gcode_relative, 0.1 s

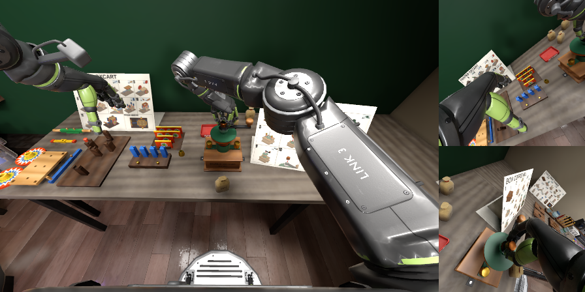R 548 -11 219, 0 -1 -100, -1 -100 1, 17, tips 16 31 124, 23 62 124, 6 64 124, -10 40 62, -21 39 56. L 432 299 328, 0 0 -100, -100 0 0, 96, tips 15 12 123, 21 -106 124, 4 -106 125, -13 -107 122, -28 -104 102. Base. Head 0 47. Camera 103 4 560, 69 0 -73, 0 -100 0

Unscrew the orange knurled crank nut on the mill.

T1 G91 G1 X0.0 Y0.0 Z0.0 A0.0 B0.0 C0.0 S1.7
T1 M100 (thumb) -0.1 1.3 -0.1
T1 M100 (ring) 0.1 -0.1 -2.1
T1 M100 (little) -0.6 0.1 -1.0
